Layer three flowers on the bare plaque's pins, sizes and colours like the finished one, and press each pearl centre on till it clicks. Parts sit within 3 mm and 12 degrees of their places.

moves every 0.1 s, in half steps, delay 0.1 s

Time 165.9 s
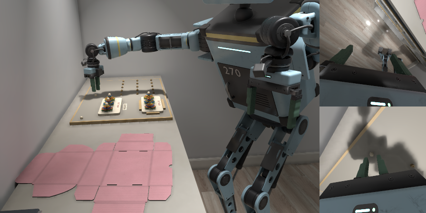C519 R410613640501600499545500589025e486552654 L570575427501600500445500583110e645507437

hold
hold
hold
hold
R498514500
R496526501
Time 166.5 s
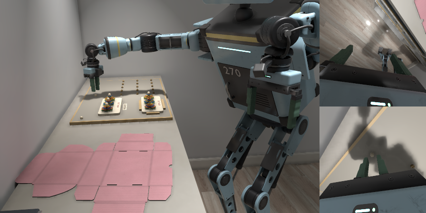C519 R410613640500600500545500589025e486551654 L570575427501600500445500583110e645507437

R496530501
R498526500
R500520500
R500514498
hold
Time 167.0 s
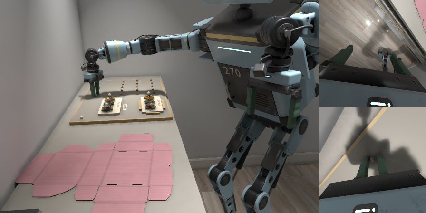C519 R409619640500600500545500589025e485554652 L570575427501600500445500583110e645507437

hold
R500500500500500500475
hold
hold
hold
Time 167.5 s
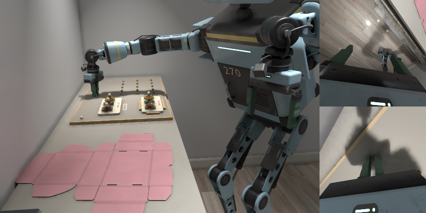C519 R409620640500600500545500589012e485555651 L570575427501600500445500583110e645507437

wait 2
R500484500
R504466499
R516446491
R535436481
R559446466
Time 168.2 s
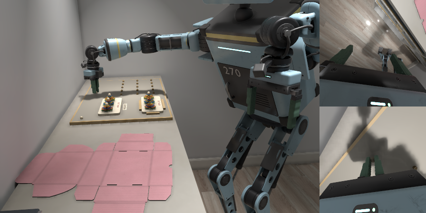C519 R410615639500600500545500589012e486552655 L570575427501600500445500583110e645507437

R577464456
R586482450
R590492448500500498500
R591498445
R591502445
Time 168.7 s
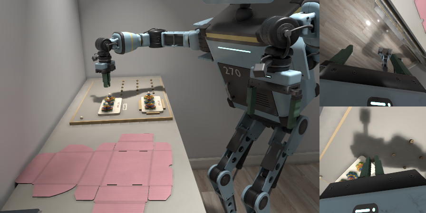C519 R428605629499600500545500589012e496548669 L570575427501600500445500583110e645507437

R589502446500500498500
R589500446
R589502446
R589502446
R590502448
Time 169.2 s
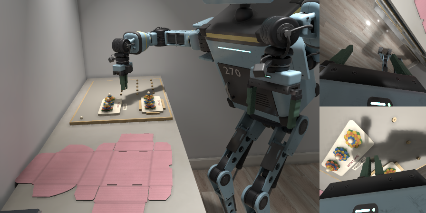C519 R455605613499600500545500589012e502547675 L570575427501600500445500583110e645507437

R590502448
R586502448
R576500452
R560500464
R540500476e487498486
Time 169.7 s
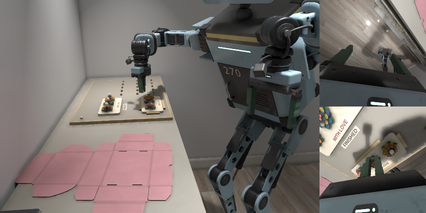C519 R478605599500600500545501589012e501548674 L570575427501600500445500583110e645507437

R520500488
R505500495500500500500
hold
hold
hold
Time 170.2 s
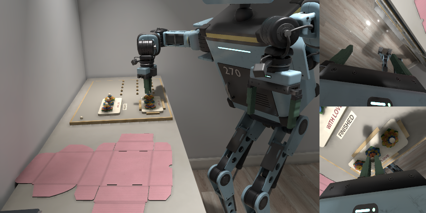C519 R484605596500600500545500589012e499548672 L570575427501600500445500583110e645507437

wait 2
R504510499
R505518497
R504520497
R502518500
R500516500
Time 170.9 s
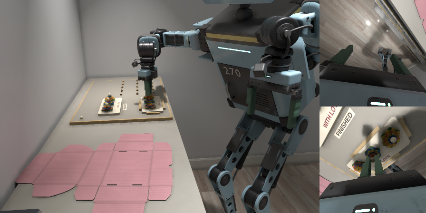C519 R485607595500600500545500589012e499548672 L570575427501600500445500583110e645507437

R500514500
hold
hold
hold
R500500500500500500510
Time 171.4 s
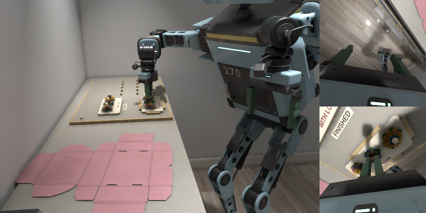C519 R485611595500600500545500589012e499549672 L570575427501600500445500583110e645507437

hold
hold
hold
R500496500
R500488500
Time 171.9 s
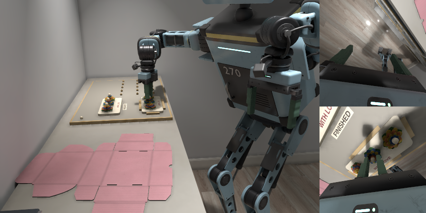C519 R485611595500600500545500589022e499549672 L570575427501600500445500583110e645507437

R500482500
R500482500
R500488500
hold
hold
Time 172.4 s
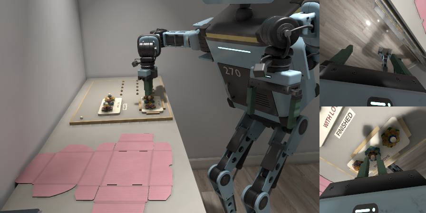C519 R485607595500600500545500589022e499548672 L570575427501600500445500583110e645507437

R500500500500500500485
hold
hold
hold
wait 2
R500506500
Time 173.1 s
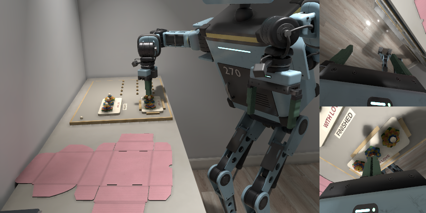C519 R485607595500600499545500589003e499548672 L570575427501600500445500583110e645507437

R500510500
R500512500
R500512500
R500516500
R500520500
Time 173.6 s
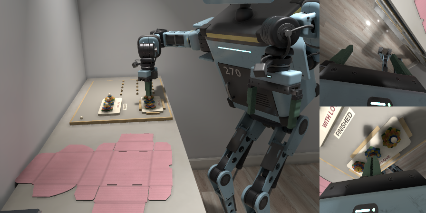C519 R485608595500600499545501589003e499548672 L570575427501600500445500583110e645507437

R500522500
hold
hold
R500506502
R500496502502500498517
